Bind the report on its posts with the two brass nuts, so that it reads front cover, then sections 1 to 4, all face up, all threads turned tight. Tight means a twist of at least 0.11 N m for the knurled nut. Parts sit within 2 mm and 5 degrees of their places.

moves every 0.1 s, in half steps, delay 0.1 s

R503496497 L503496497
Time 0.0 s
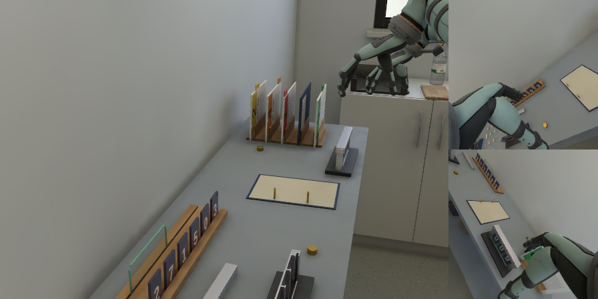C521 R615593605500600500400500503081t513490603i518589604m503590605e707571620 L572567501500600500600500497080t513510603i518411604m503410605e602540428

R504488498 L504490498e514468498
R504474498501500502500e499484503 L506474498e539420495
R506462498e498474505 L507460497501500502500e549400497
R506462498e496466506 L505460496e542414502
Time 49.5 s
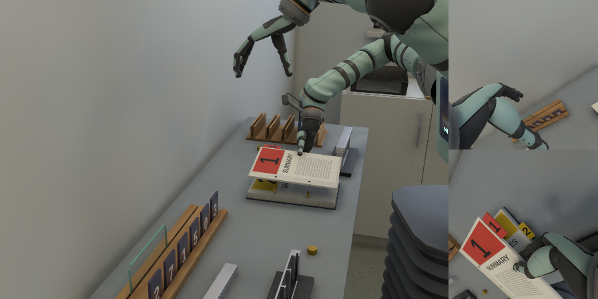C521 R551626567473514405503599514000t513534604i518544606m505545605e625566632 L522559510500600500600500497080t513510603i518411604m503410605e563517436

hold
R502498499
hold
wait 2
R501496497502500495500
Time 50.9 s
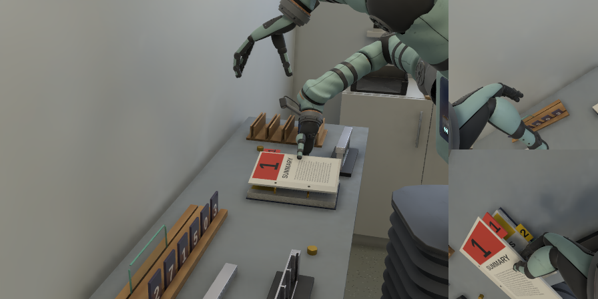C521 R551628567474518405508598517000t513534604i518544606m505545605e624568632 L522559510500600500600500497080t513510603i518411604m503410605e563517436

hold
hold
hold
hold
R504500498500502500500
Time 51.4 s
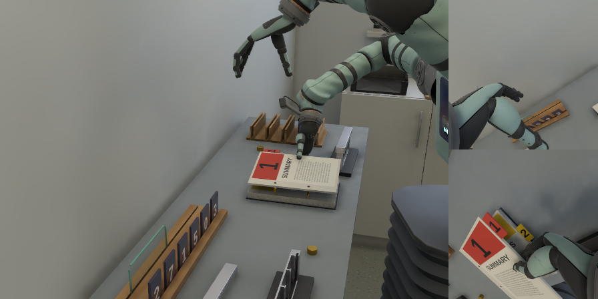C521 R551628567474518405508598517000t513534604i518544606m505545605e624568632 L522559510500600500600500497080t513510603i518411604m503410605e563517436

R502504499
R501504497
R501502497
R504502498
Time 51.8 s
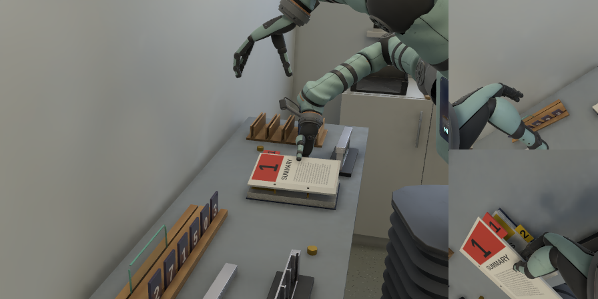C521 R551630567473518405508598517000t513534604i518544606m505545605e624569632 L522559510500600500600500497080t513510603i518411604m503410605e563517436

R504504498
R502504499
R502504499
hold
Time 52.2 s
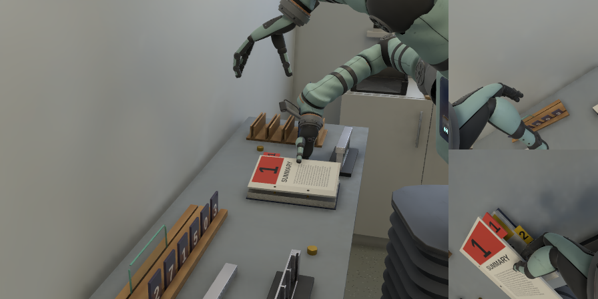C521 R551631567473518405508598517000t513534604i518544606m505545605e624571632 L522559510500600500600500497080t513510603i518411604m503410605e563517436

hold
hold
R501496497504500500500
R501498497507498501500
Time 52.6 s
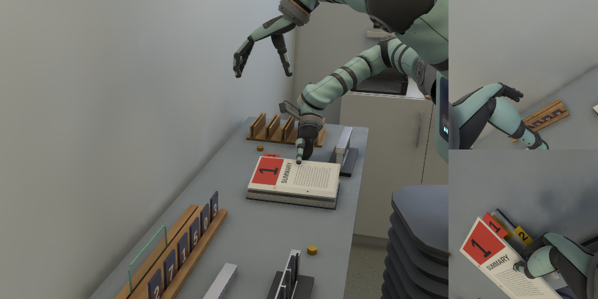C521 R551632567473520406508598518000t513534604i518544606m505545605e623570632 L522559510500600500600500497080t513510603i518411604m503410605e563517436

R501498497504498500500
hold
R504496498
hold
R503496497502500499500t505530483i497478488m500489494
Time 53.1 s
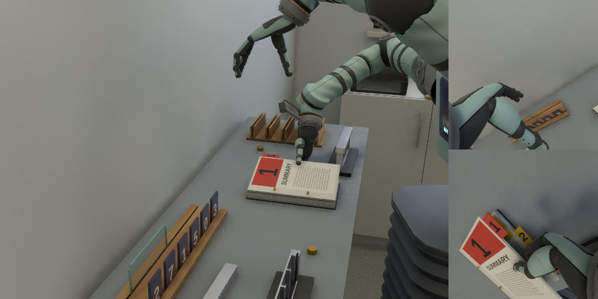C521 R551632567474521406508598520000t513534604i518544606m505545605e623570632 L522559510500600500600500497080t513510603i518411604m503410605e563517436

R501500497510500498500t501511496i499492497m500496498
R502502499516500498500t500499500i500501500m499500500
R503500497519500494500i499501500m498501500
R501496497521500493500t500499500i500502500m500502500
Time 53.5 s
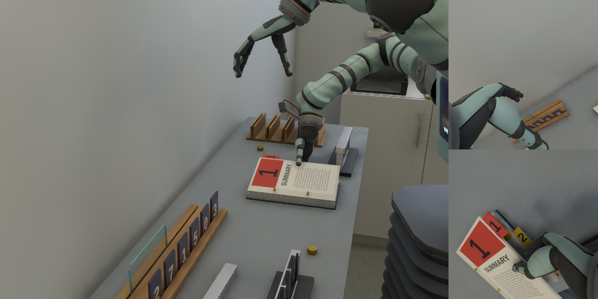C521 R551633567474530408510595528002t513532605i518546606m505546605e621569632 L522559510500600500600500497080t513510603i518411604m503410605e563517436

R502494499520500496500t500498500i500502500m500502500
R503494503518500497500t500495499i500506499m500505499
R504492509t500491500i500511499m499511500
R504492520504500498500i499512498m499512499
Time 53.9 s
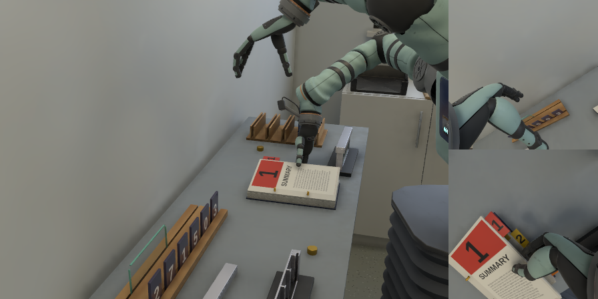C521 R551633568476543413513590541010t513528604i518550606m505551605e619566632 L522559510500600500600500497080t513510603i518411604m503410605e563517436

R507492532i499509498m498510499
R510492539m499502500
R507486549504494505500i500499501m499497501
R506474560508486510500i501496502m500495501
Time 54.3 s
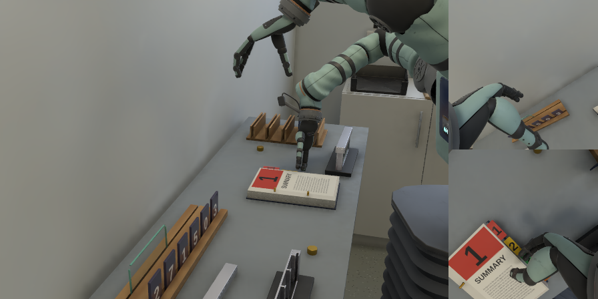C521 R552632576476544414513590542026t513522604i517561604m504561605e622558631 L522559510500600500600500497080t513510603i518411604m503410605e563517436

R504458578514478514500
R502442592520472516500
R495426591524468516500
R486414582527466517500
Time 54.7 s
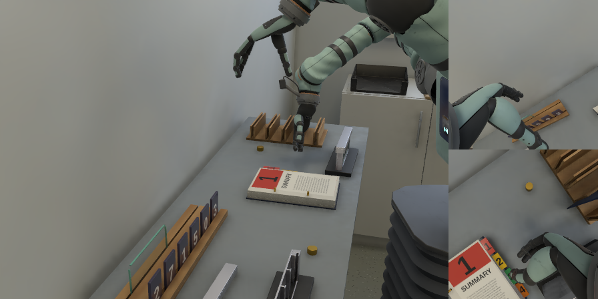C521 R553622595486553416495584554023t513522604i518557606m504557605e624538626 L522559510500600500600500497080t513510603i518411604m503410605e563517436

R475406569527464517500
R462402559528464516500
R456406560528464516500
R454412562529462518500
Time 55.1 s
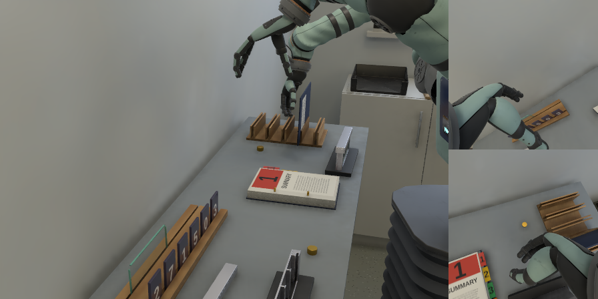C521 R546602611500569428469569566022t513522604i518557606m504557605e625534623 L522559510500600500600500497080t513510603i518411604m503410605e563517436

R459420569529462518500
R471428577532460519500
R489440583532460519500
R508450581532460519500e509472490
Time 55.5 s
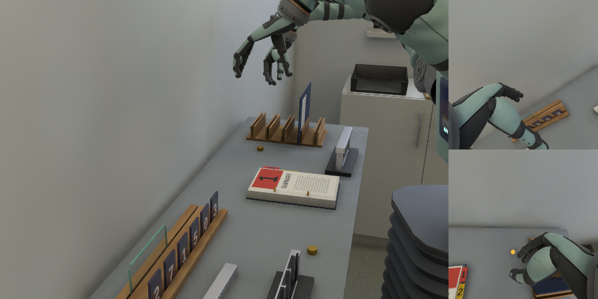C521 R538586628509584447440547565022t513522604i518557606m504557605e623542627 L522559510500600500600500497080t513510603i518411604m503410605e563517436

R529460575532458519500
R550468572534460518500
R571482566536460518500
R589498558537462515500e573464472
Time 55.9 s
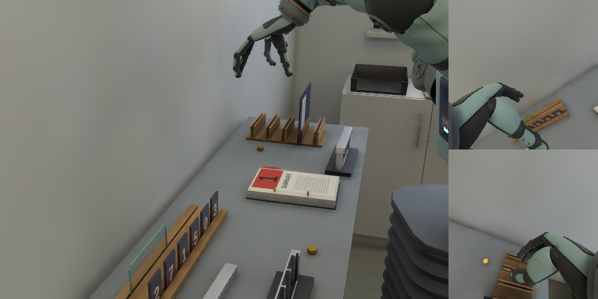C521 R545579646508596472417522551022t513522604i518557606m504557605e633527620 L522559510500600500600500497080t513510603i518411604m503410605e563517436

R598526542534466514500e587492481
R594552524529470512500e585508486
R566560507520480507500
R533556497510488502500
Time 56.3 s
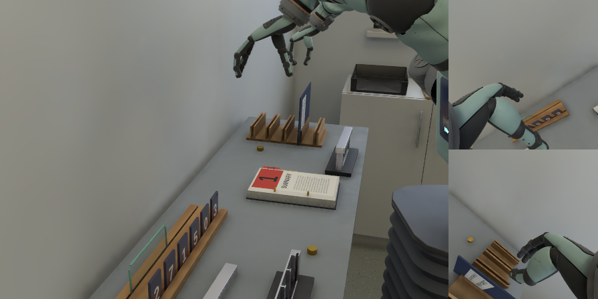C521 R564587655500600497405501532022t513522604i518557606m504557605e650526616 L522559510500600500600500497080t513510603i518411604m503410605e563517436

R511544495
R501532497502500499500
R502516499
R504500498500500500500
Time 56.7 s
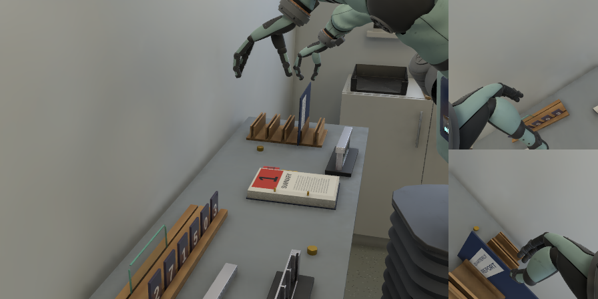C521 R566596655500600500404500529022t513522604i518557606m504557605e650527616 L522559510500600500600500497080t513510603i518411604m503410605e563517436

hold
hold
R502526499t500502500i500496500m500497500
R500554500t500504500i500494500m500495500
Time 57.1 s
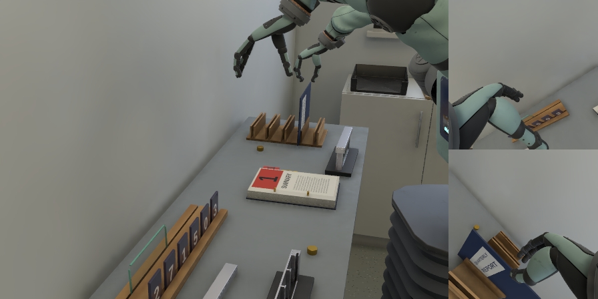C521 R567597655500600500404500529022t513522604i518557606m504557605e649528617 L522559510500600500600500497080t513510603i518411604m503410605e563517436

R500550500t500504500i500494500m500495500
R501534497t500504500i500493500m500495500
R503516497t500504500i500493500m500495500
R503502497t500504500i500493500m500495500
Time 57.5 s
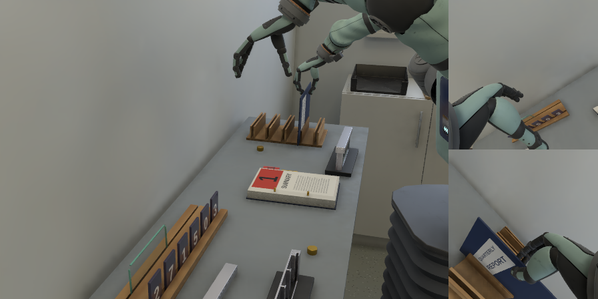C521 R566608656500600500404500529011t513526605i518549606m504550606e647530619 L522559510500600500600500497080t513510603i518411604m503410605e563517436

R503498497t499505500i500494499m500494500
Rt499505500m500494500
Rt500505500
Rt501508497i499493498m500498498
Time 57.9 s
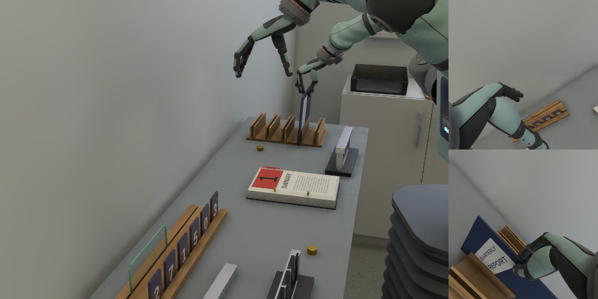C521 R567608655500600500404500529001t513530605i518543606m504544606e647530619 L522559510500600500600500497080t513510603i518411604m503410605e563517436

Rt503523489i498483492m500493495
Rt505535478i497474485m501488492
Rt506537475i497472482m501487492
Rt506537475i497471482m502487492
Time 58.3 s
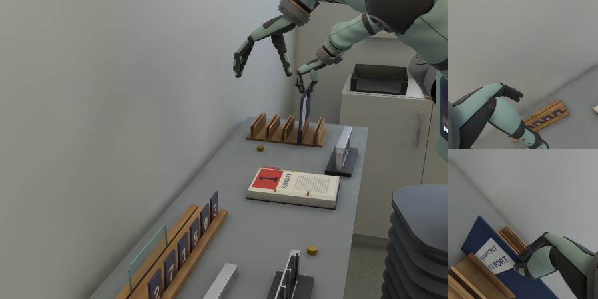C521 R567608656500600500404500529000t512533604i517542605m502543604e647530619 L522559510500600500600500497080t513510603i518411604m503410605e563517436

R501494497
R501484497
R504470498
R504452498
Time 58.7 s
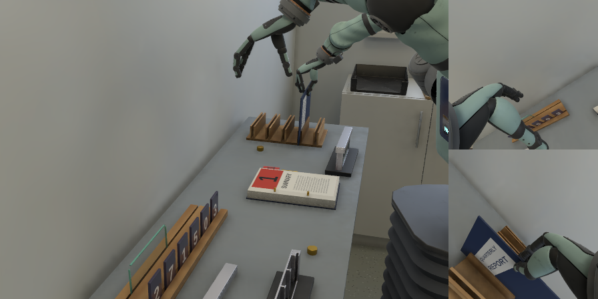C521 R566606656500600500404500529000t513533604i518542605m503543604e648530619 L522559510500600500600500497080t513510603i518411604m503410605e563517436

R500434496498502501500
R484416483490508498500
R466406466481516491500
R449428445474524485500e462492507
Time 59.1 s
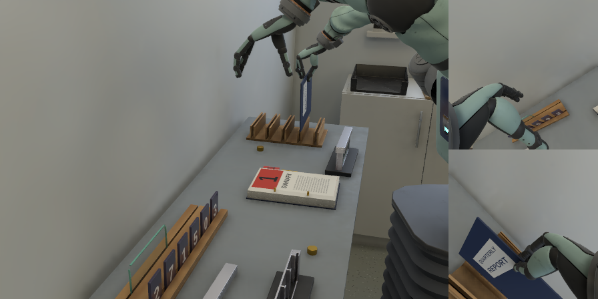C521 R564591653502600495406503533000t512533604i518542605m503543604e647526616 L522559510500600500600500497080t513510603i518411604m503410605e563517436

R439458426469532483500e449504517
R443480415466536482500
R451494408466536480500
R459502402466536480500
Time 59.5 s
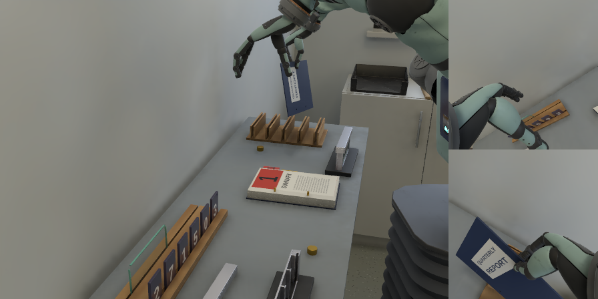C521 R551583636512595470418526551000t512533604i518542605m503543604e636527620 L522559510500600500600500497080t513510603i518411604m503410605e563517436

R467506399466534480500
R475510398466534480500
R481514397464536480500
R486516400464536480500
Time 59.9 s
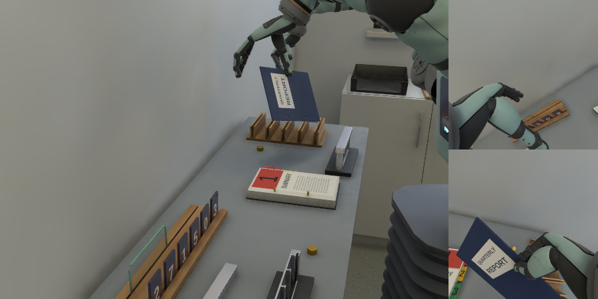C521 R544586613515581443440553560000t512533604i518542605m503543604e626536625 L522559510500600500600500497080t513510603i518411604m503410605e563517436

R493518399464534480500
R500518400464534480500
R507520402464534480500
R514526408463534483500
